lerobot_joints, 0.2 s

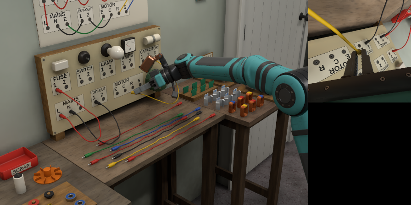R joints 38 23 80 68 59 -75, 890 -430 137, 82 36 -44, -28 93 24, 10. Base. Camera 294 852 723, 34 -84 -41, -93 -37 -3
{"j1.pos": 38.4, "j2.pos": 23.1, "j3.pos": 80.0, "j4.pos": 67.7, "j5.pos": 59.2, "j6.pos": -74.9, "grip.pos": 9, "forward.pos": 0.0, "left.pos": 0.0, "turn_left.pos": 0.0}

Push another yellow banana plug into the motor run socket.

{"j1.pos": 36.9, "j2.pos": 18.5, "j3.pos": 82.7, "j4.pos": 54.1, "j5.pos": 45.2, "j6.pos": -60.1, "grip.pos": 0, "forward.pos": 0.0, "left.pos": 0.0, "turn_left.pos": 0.0}
